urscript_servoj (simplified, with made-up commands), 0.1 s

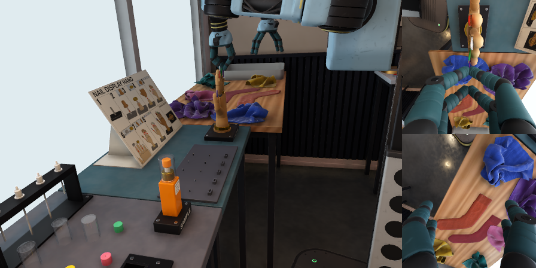R joints 94 74 -84 97 92 -99 -25, 462 -401 1118, 0 0 -100, 67 74 0, 112, tips 19 -66 131, 19 66 131, -19 66 131, -19 -66 131. L joints 99 9 -95 73 -77 79 79, 508 -52 1102, 2 -19 -98, 96 27 -4, 0, tips 18 6 130, 19 -6 131, -19 -6 130, -19 4 130. Torso joints 790. Base. Camera -27 976 1275, 51 -78 -36, -85 -52 -7
right: servoj([1.6372, 1.2932, -1.4642, 1.6893, 1.6101, -1.7347, -0.4314])
right: rq_move(0)
right: set_thumb([0.019, -0.066, 0.131])
right: set_index([0.019, 0.066, 0.131])
right: set_middle([-0.019, 0.066, 0.131])
right: set_ring([-0.019, -0.066, 0.131])
left: servoj([1.7271, 0.1576, -1.6558, 1.2784, -1.3355, 1.3769, 1.3776])
left: rq_move(255)
left: set_thumb([0.018, 0.006, 0.130])
left: set_index([0.019, -0.006, 0.131])
left: set_middle([-0.019, -0.006, 0.130])
left: set_ring([-0.019, 0.004, 0.130])
set_torso([0.790])
set_base([0.000, 0.000, 0.0000])

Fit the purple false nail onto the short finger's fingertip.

right: servoj([1.6374, 1.2931, -1.4640, 1.6901, 1.6106, -1.7350, -0.4305])
left: servoj([1.7358, 0.0555, -1.6842, 1.1502, -1.3283, 1.4607, 1.3611])
left: set_thumb([0.018, -0.013, 0.119])
left: set_index([0.019, 0.023, 0.111])
left: set_middle([-0.019, 0.021, 0.112])
left: set_ring([-0.019, -0.024, 0.111])
set_base([0.000, 0.000, 0.0005])
